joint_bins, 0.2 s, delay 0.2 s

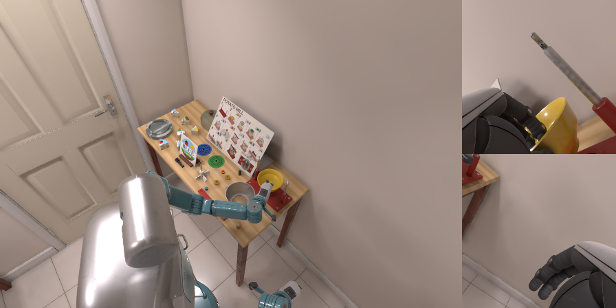R joints 50 46 -50 125 43 -82 43, 458 -163 178, -2 2 -100, 95 32 -2, 40, tips 16 20 124, 24 75 125, 7 75 125. L joints 30 12 -30 84 -49 -85 79, 581 320 101, 34 47 -81, -47 -66 -58, 0, tips 17 -41 123, 22 -56 122, 4 -55 120. Torso joints 341. Base. Camera 211 -335 1211, 17 64 -75, 97 -25 0

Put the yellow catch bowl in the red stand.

128 128 128 128 128 128 128 107 128 128 128 128 128 128 128 128 128 128 128 128 128 128 128 128 0 128 128 128 128 128 128 128 128 128 128 128 128 128
